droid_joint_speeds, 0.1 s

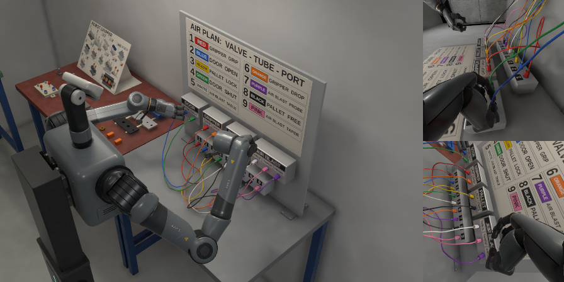R joints 26 38 7 116 -136 88 152, 568 -222 336, 38 -26 -89, 73 67 11, 9, tips 17 29 108, 26 64 109, 6 44 75, -13 40 67. L joints 3 56 -10 94 -70 28 60, 620 297 214, 85 7 -52, -19 96 -18, 0, tips 17 -36 107, 25 -56 107, 6 -44 75, -13 -40 67. Torso joints 762. Base. Camera -335 -1164 1485, 47 61 -63, 79 -61 0

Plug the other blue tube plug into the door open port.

[0.00, 0.00, 0.00, -0.01, 0.00, -0.01, -0.01, 0.91, 0.000, 0.000, 0.000, 0.000, 0.000, 0.000, 0.000, 0.000, 0.000, 0.000, 0.000, 0.000, 0.04, 0.00, -0.02, -0.03, -0.01, 0.00, 0.01, 1.00, 0.000, 0.000, 0.000, 0.001, 0.010, -0.005, 0.000, 0.000, -0.010, 0.000, 0.000, -0.011, 0.000, -0.001, 0.000, 0.01]
